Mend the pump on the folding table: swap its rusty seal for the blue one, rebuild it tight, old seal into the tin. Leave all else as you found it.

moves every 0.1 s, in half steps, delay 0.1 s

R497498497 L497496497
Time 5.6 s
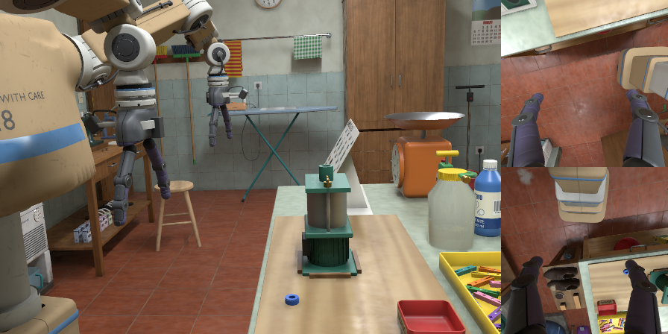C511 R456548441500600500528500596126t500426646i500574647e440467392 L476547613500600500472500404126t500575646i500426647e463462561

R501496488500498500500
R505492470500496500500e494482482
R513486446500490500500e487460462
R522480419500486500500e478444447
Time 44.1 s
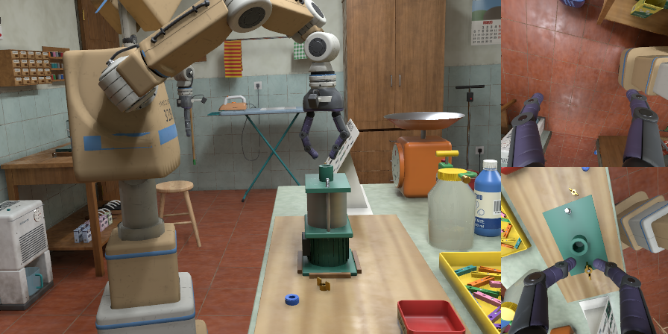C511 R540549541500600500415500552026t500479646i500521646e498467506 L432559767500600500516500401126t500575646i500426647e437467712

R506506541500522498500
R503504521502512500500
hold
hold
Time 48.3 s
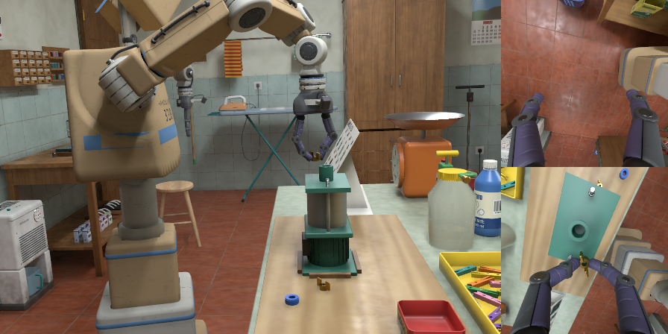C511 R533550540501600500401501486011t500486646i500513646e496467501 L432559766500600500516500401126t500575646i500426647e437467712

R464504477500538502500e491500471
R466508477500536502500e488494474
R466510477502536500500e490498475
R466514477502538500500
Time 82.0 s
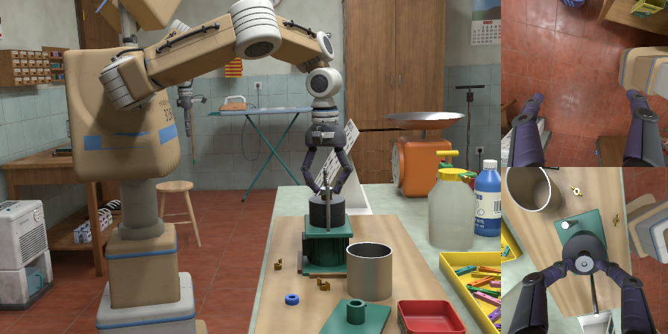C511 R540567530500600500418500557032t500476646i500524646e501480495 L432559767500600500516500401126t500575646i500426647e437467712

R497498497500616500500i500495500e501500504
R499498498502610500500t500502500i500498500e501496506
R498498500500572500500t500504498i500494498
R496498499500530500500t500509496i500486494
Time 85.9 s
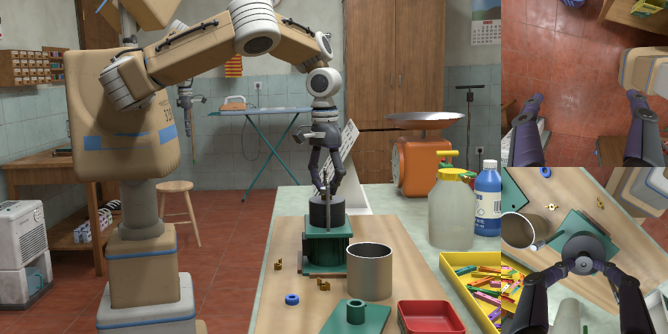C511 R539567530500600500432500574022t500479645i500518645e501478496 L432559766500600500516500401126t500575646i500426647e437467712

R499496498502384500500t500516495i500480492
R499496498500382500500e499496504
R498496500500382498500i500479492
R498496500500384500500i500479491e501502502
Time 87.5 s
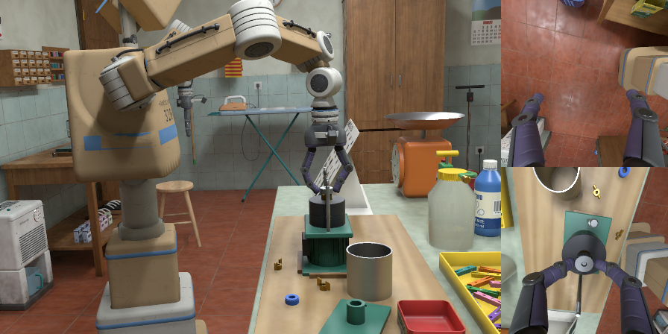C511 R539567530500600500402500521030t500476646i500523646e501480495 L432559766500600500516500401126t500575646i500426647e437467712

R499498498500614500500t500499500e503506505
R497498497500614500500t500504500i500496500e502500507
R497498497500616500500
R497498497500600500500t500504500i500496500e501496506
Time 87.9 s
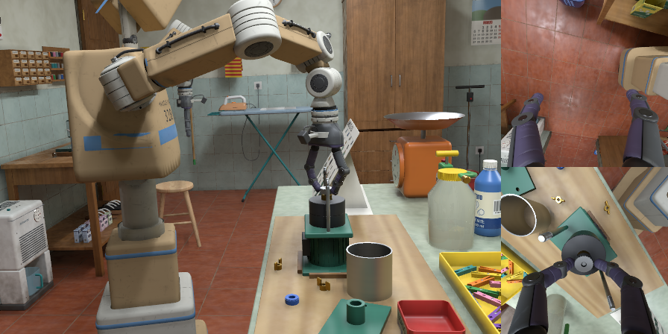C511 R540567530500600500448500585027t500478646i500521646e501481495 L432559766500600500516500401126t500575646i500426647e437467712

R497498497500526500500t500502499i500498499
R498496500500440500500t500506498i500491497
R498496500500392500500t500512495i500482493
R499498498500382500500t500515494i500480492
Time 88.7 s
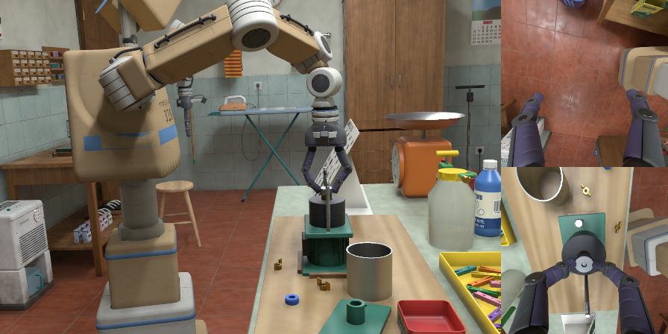C511 R540567530500600500400500501021t500480645i500518646e500476497 L432559766500600500516500401126t500575646i500426647e437467712

R498498500500382500500e502506500
R496496499500382500500t500511496i500484494
R496498499500382500500t500504499i500494498e503504505
R498498500500390500500t500499500i500501500
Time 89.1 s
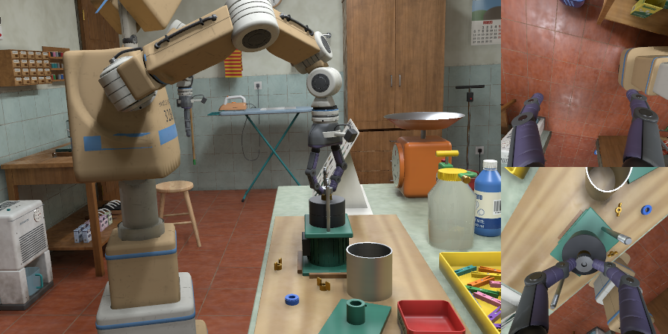C511 R540567530500600500440500420023t500480645i500519646e500476497 L432559766500600500516500401126t500575646i500426647e437467712

R496498499502432500500t500497500i500503500
R496498499500470500500t500497500
hold
hold
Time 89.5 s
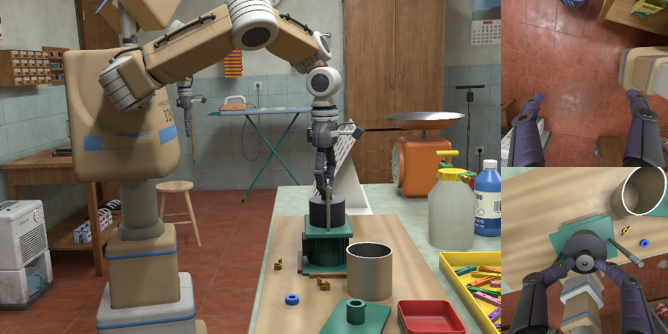C511 R539567530500600499459499409029t500477645i500522646e500476498 L432559767500600500516500401126t500575646i500426647e437467712

R499498496
hold
R499498498502524500500
R499498498502568500500
R497498497500602500500
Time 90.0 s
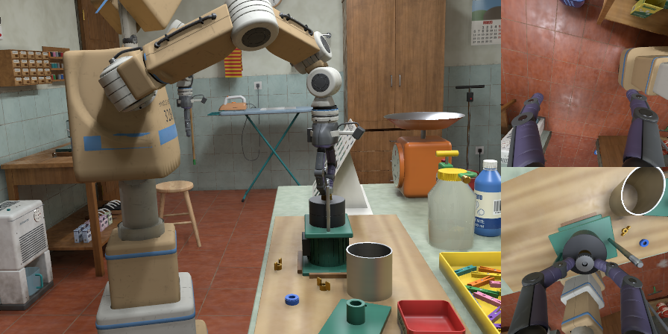C511 R540567530499600500448500415029t500477645i500522646e500477497 L432559767500600500516500401126t500575646i500426647e437467712

R497498497498614500500i500501500
R496498499500616500500
R498498500500618498500t500499500i500502500e504512499
R499498498500616500500e503502505
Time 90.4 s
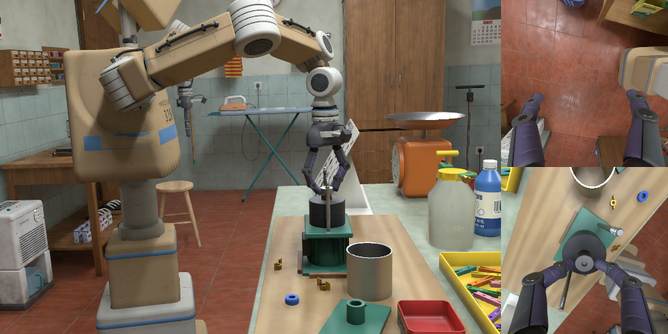C511 R539567530500600500402500479030t500477645i500523646e501480495 L432559766500600500516500401126t500575646i500426647e437467712

R497498497500616500500i500501501e502500507
R497498497500618500500t500499501e501500504
R499498498500618500500e501498506
R499498498500618500500t500504500i500495500
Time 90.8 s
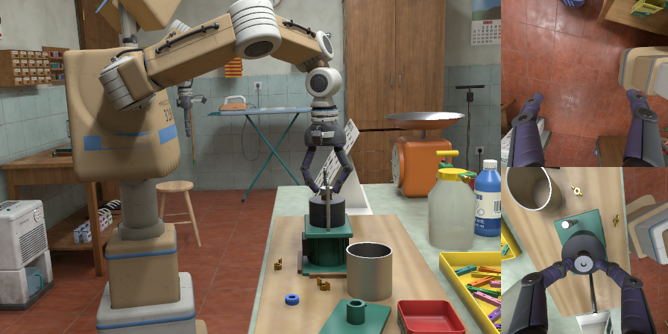C511 R539567530500600500418500557032t500475646i500524647e501480495 L432559766500600500516500401126t500575646i500426647e437467712

R499498498500618500500t500505500i500494500e502502507
R497498497500568500500t500502499i500497499e500490510
R496498499500480500500t500506498i500491497
R496496499500410500500t500512495i500483493
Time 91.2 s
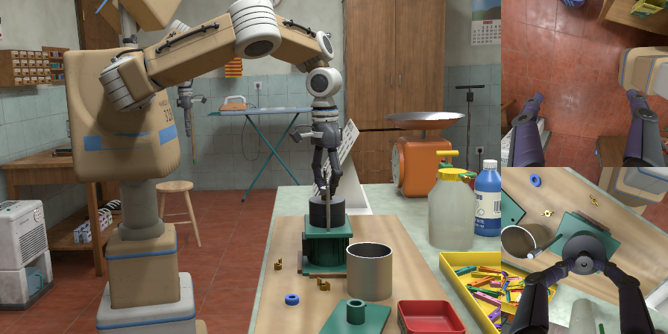C511 R540567530500600500464500593025t500478646i500520646e501479496 L432559766500600500516500401126t500575646i500426647e437467712

R499496498502386500500t500516494i500478491
R499496498502382500500
R499496498500384500500t500516494e500494508
R498496500500382498500i500479491e503502505
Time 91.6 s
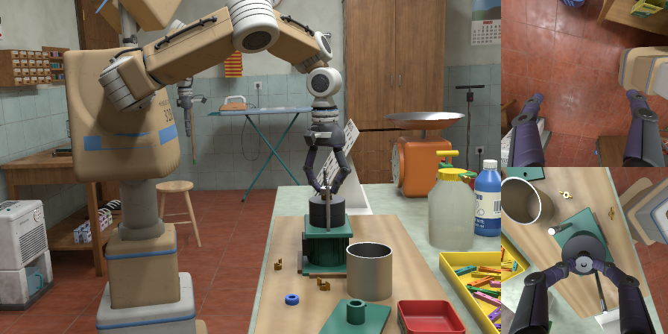C511 R539567530500600500409500541021t500480645i500518646e500476497 L432559766500600500516500401126t500575646i500426647e437467712

R498496500500384500500
R498496500500380500500e501502504
R498496500500380500500
R498496500502384500500t500508497i500489496e501504502
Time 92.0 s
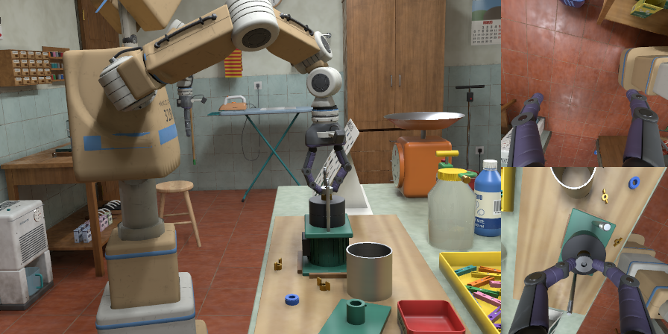C511 R540567530500600500408500460021t500480645i500518646e500476497 L432559766500600500516500401126t500575646i500426647e437467712

R498496500502382500500t500499500i500499500
R498498500500432500500t500498500i500502500e504510499
R496496499500522498500t500497500i500502500
R497498497500588498500
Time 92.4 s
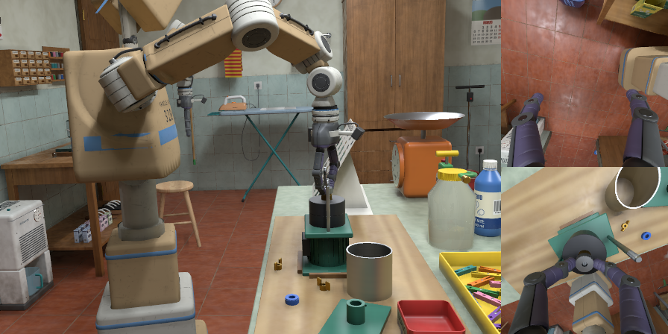C511 R540567530500600500446500416026t500478645i500521646e501478496 L432559767500600500516500401126t500575646i500426647e437467712

R497500495500614500500e504514499
R499500498500616500500
R499498498500618500500i500501500e503508503
R499498498500616500500t500499500i500502500e503504505
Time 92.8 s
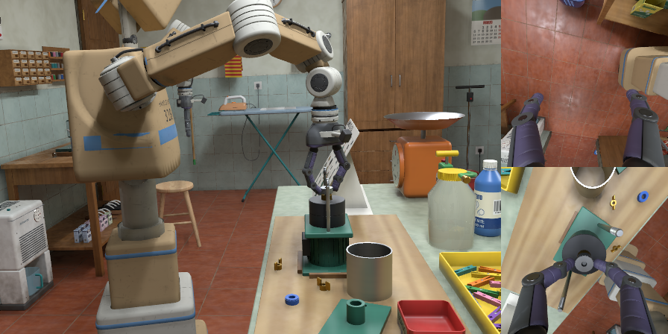C511 R540567530500600500402500479028t500477645i500522646e501480495 L432559766500600500516500401126t500575646i500426647e437467712

R497498497500616500500e502500507
R496498499500616500500i500502500e501498506
R497498497500618500500t500499501
R499498498500618500500t500503501i500496501e501500504
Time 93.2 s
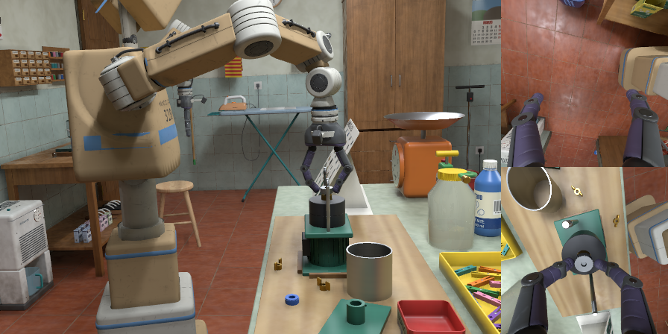C511 R539567530500600500424500565032t500476646i500524646e501480495 L432559766500600500516500401126t500575646i500426647e437467712

R499498498500618500500
R498496500500568500500t500505500i500495500
R497498497502478500500t500503499i500496499e499492506
R497498497502410500500t500508497i500490496
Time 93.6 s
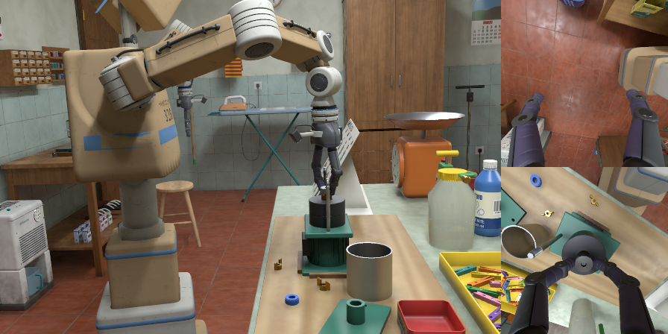C511 R540567530500600500457500590025t500479646i500520647e501480495 L432559766500600500516500401126t500575646i500426647e437467712

R497498497500386500500t500512496i500484494
R498498500500384500500t500513495i500482492
R498496500500384500500t500515494i500480491
R498496500500382500500
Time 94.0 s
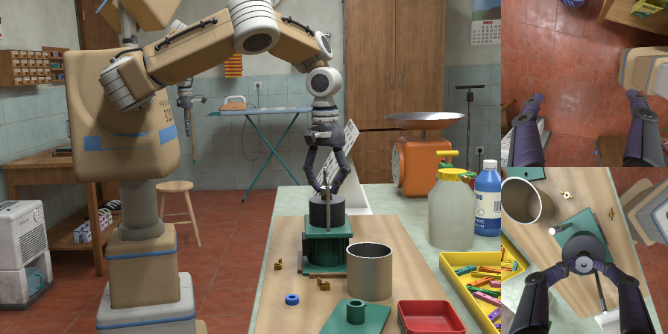C511 R540567530500600500409500541022t500480646i500518646e500477497 L432559766500600500516500401126t500575646i500426647e437467712

R498496500502384499500t500516494i500478491e501502502
R498496500502384499500
R498496500500384500500e504508501
R498496500500384500500t500508497i500488496
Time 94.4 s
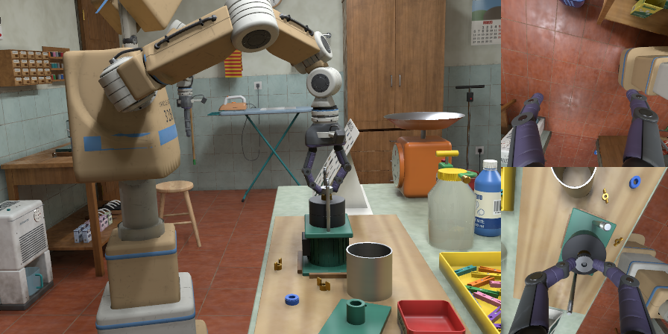C511 R540567530500600500408500460021t500480646i500518646e500476497 L432559766500600500516500401126t500575646i500426647e437467712

R496496499500382500500t500499500i500499500e503504503
R496496499500434500500t500497500i500502500
R496498499500520500500t500496500i500503499
R499498498500588500500
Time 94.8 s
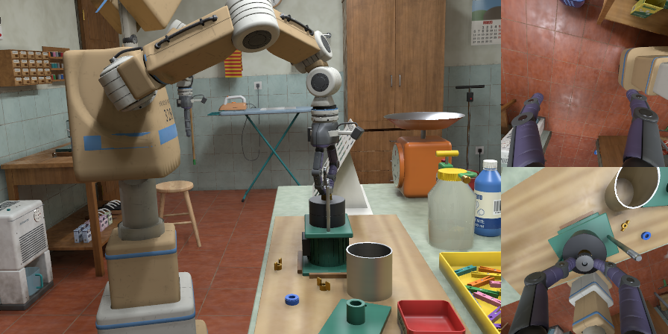C511 R539566530500600500441500420028t500477646i500522646e501477497 L432559767500600500516500401126t500575646i500426647e437467712

R499500496500616500500e505516497
R499498496500618498500
R497498497500616500500e502510499
R497498497500616500500i500501501
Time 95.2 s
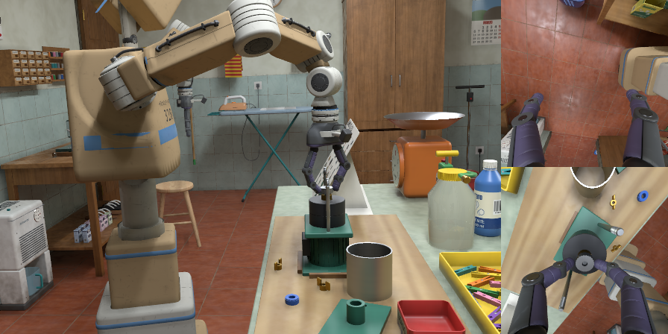C511 R540566530500600500402500479030t500476646i500522646e501480495 L432559766500600500516500401126t500575646i500426647e437467712

R497498497500616500500t500499500i500502501e501500504
R499498498500618500500
R499498498500616500500e501496506
R499498498500616500500t500504500i500495500
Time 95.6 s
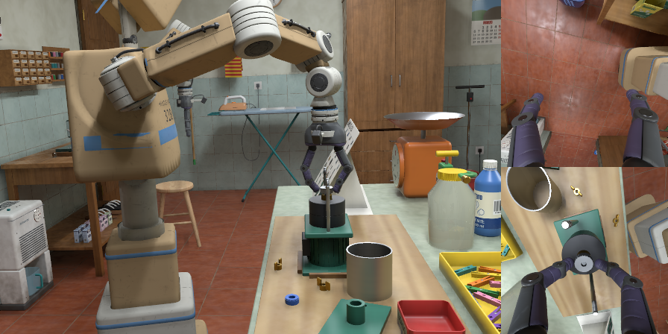C511 R540566530500600500418500558032t500475646i500524646e501480495 L432559767500600500516500401126t500575646i500426647e437467712

R497498497500616500500i500495500e501496506
R497498497500592500500t500504500i500495500
R496498499500548500500t500501499i500498499
Rt500506498i500490496
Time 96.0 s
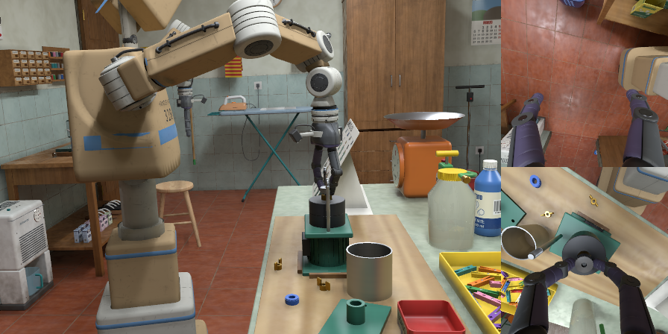C511 R540566530500600500475500597025t500478646i500520647e501480495 L432559766500600500516500401126t500575646i500426647e437467712

R499498498t500513495i500482492
Rt500515494i500479491
Rt500516494i500479491
R499496498500476498500t500515495i500479492
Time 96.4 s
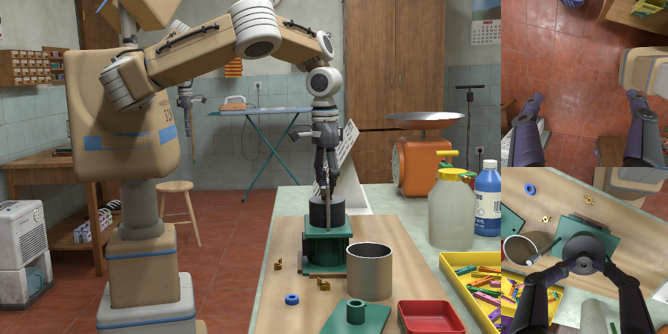C511 R539567530500600500477500597022t500480645i500518645e501480495 L432559766500600500516500401126t500575646i500426647e437467712

R499496498500432498500
R498496500500398500500
R498496500500384500500e496478516
R498498500500384500500
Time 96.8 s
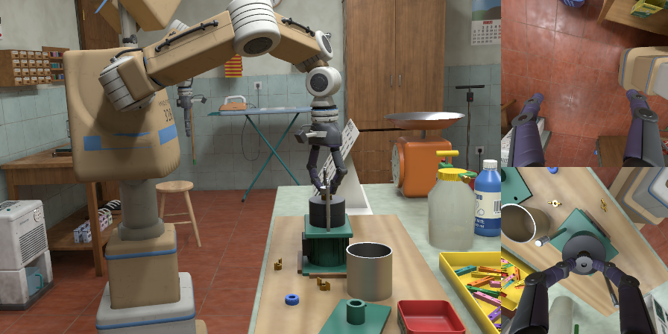C511 R539567530500600500419500558021t500480645i500518646e501478496 L432559766500600500516500401126t500575646i500426647e437467712

R498496500502382500500e498490508
R498496500502384500500e501502502
R498498500500382500500
R498498500500384500500e502502507
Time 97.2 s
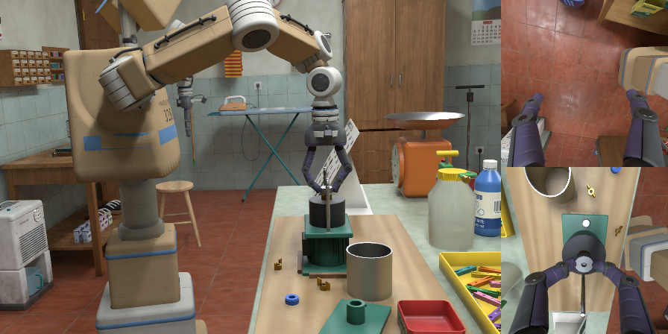C511 R540567530500600500400500490021t500480645i500518646e500476497 L432559766500600500516500401126t500575646i500426647e437467712

R498496500500384500500
R498498500502384500500t500507497i500489496e501504502
R496498499500380500500t500499500i500499500e501502502
R496498499500432500500t500498500i500502500
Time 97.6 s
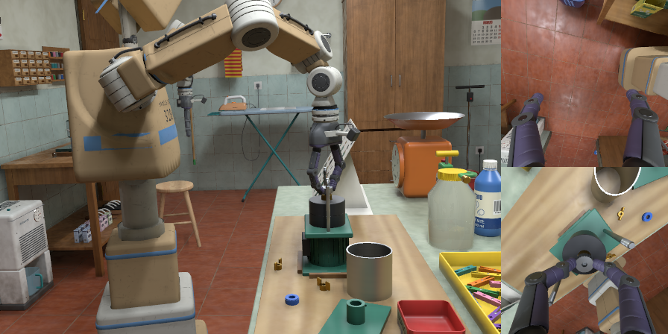C511 R540567530499600500440500420023t500480645i500519646e500476497 L432559766500600500516500401126t500575646i500426647e437467712

R496498499500520500500t500496500i500503500
R499498498500588498500
R499498498500614498500t500499500
R497498497500618500500e505516497
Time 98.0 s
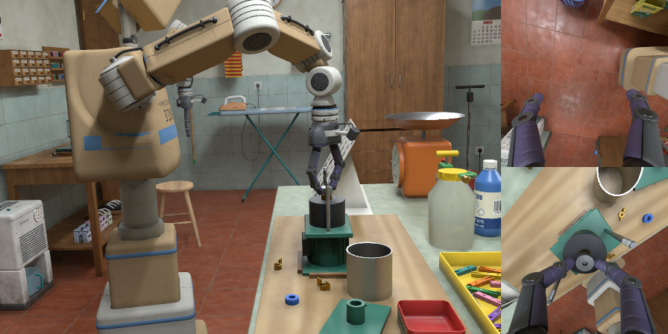C511 R540566530500600500413500450029t500476645i500522646e501479496 L432559766500600500516500401126t500575646i500426647e437467712

R497498497500616500500i500501500
R499498498500616500500t500499500e503508503
R499498498500618500500i500502500e501500504
R499498498500616500500
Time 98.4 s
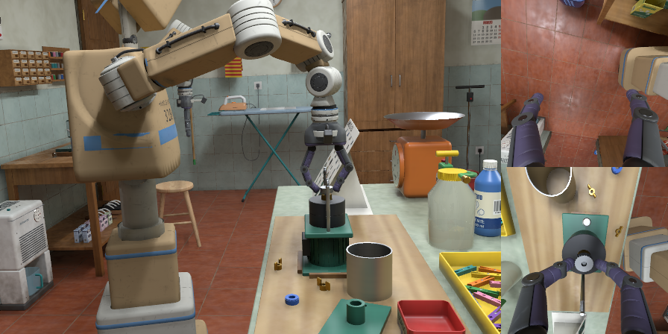C511 R540566530500600500404500529031t500476645i500523646e501480495 L432559766500600500516500401126t500575646i500426647e437467712

R497498497500618500500e501498504
R497500497500618500500t500503501i500496501
R497498497500618500500e501500504
R497498497500566500500t500504500i500495500e498490508
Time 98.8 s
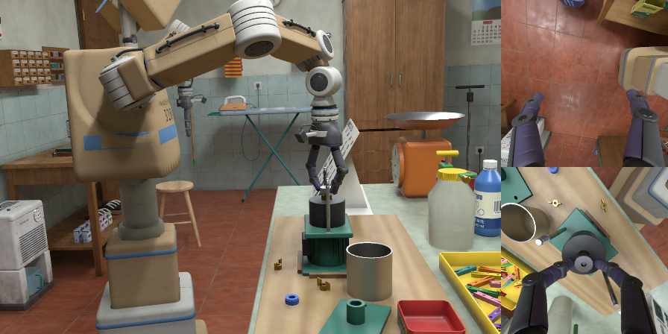C511 R539567530500600500458500591027t500478646i500522647e501480495 L432559766500600500516500401126t500575646i500426647e437467712

R499498498500478500500t500503499i500495498
R498496500500412500500t500508497i500488495
R498498500502386500500t500514495i500480492
R499496498502384500500t500517494i500477491
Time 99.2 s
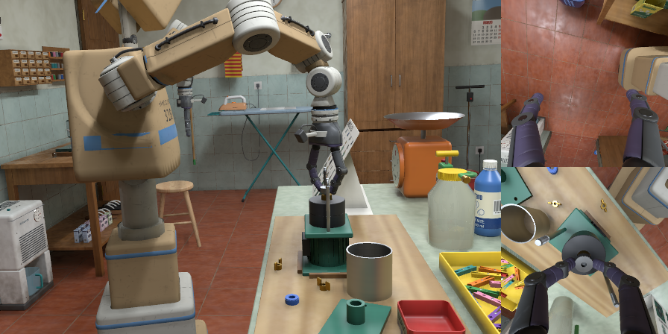C511 R539567530500600500426500567022t500479646i500518646e500477497 L432559766500600500516500401126t500575646i500426647e437467712

R499496498500382500500
R498496500500384498500t500516494e501500504
R496496499500384498500t500515494i500478491
R496496499502382500500t500514495i500479492e504508501
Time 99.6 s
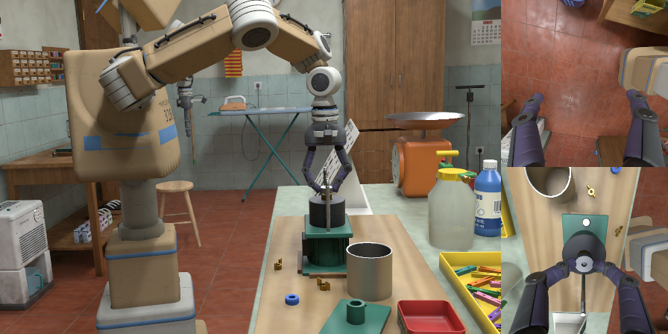C511 R540567530500600500400500491021t500480646i500518646e500476497 L432559766500600500516500401126t500575646i500426647e437467712

R498496500500382500500i500480492
R498498500500384500500t500507498i500490497e502502507
R496496499500382500500t500499500i500499500e503504505
Rt500498500i500502500
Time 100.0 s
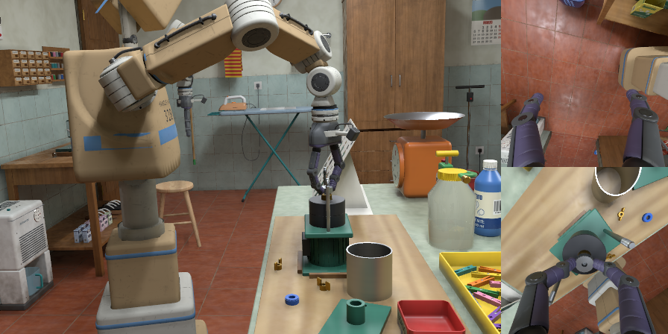C511 R539566530500600500439500420023t500480646i500519647e500476497 L432559766500600500516500401126t500575646i500426647e437467712

R499498498502518500500t500496500i500503500
R499498498500590500500
R497498495500614500500e505514497
R497500497500616500500i500502500
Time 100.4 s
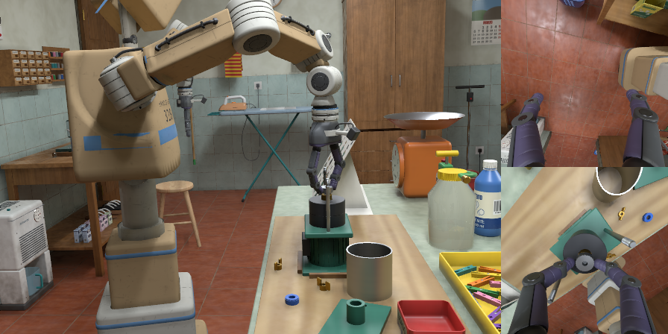C511 R540566530500600500413500450030t500476646i500522647e501479496 L432559766500600500516500401126t500575646i500426647e437467712

R497498497500616500500
R497500497500618500500t500499500e505512503
R499498498500618500500e501496506
R499498498500614500500
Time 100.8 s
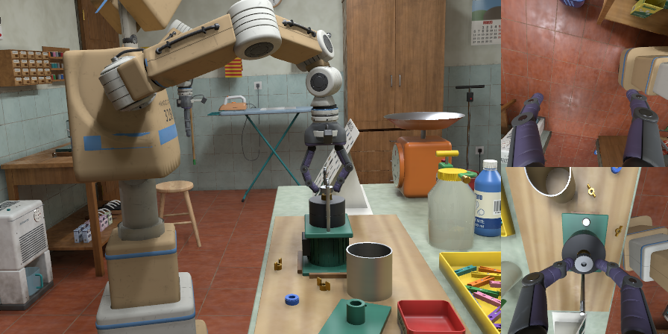C511 R539567530500600500404500529032t500475646i500524647e501480495 L432559766500600500516500401126t500575646i500426647e437467712

R499496498500618500500e501498506
R497498497500616500500t500505500i500495500
R497498497500616500500e501496506
R497498497500568500500t500505500
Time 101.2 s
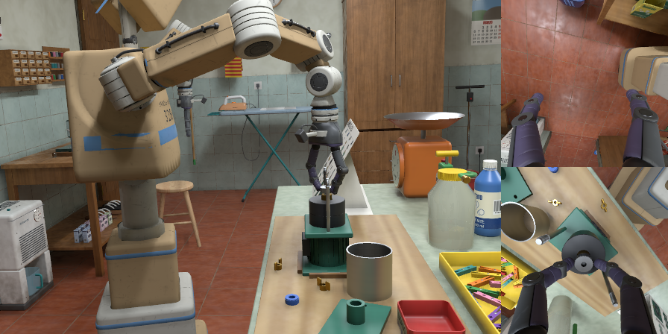C511 R539566530500600500458500591026t500478646i500521647e501480495 L432559766500600500516500401126t500575646i500426647e437467712

R498498500500478500500t500503499i500495498
R498498500500412500500t500508497i500486495
R499498498500386500500t500514494i500479491
R497498497500384500500t500515494i500479491
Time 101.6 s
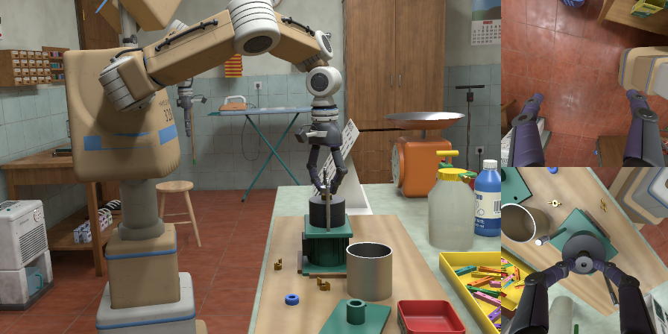C511 R540566530500600500425500566022t500480646i500518646e501478496 L432559766500600500516500401126t500575646i500426647e437467712

R497496497500384500500t500516494i500478491
R499496498500382500500e501496506
R498496500502384500500t500516494
R498498500502384500500e501502504
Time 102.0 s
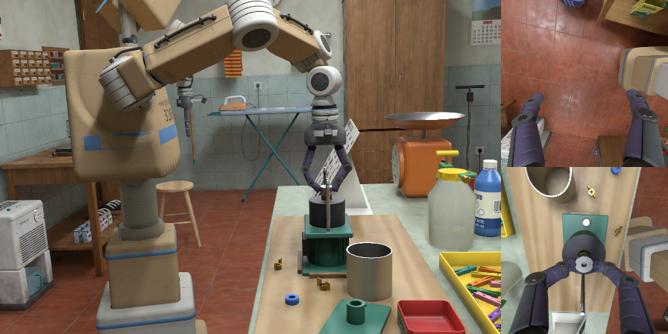C511 R540566530499600500402499480021t500480645i500518646e500476497 L432559766500600500516500401126t500575646i500426647e437467712

R498498500500384500500
R498496500500404500500e501500504
R496490499500440500500
R497490497502472499500
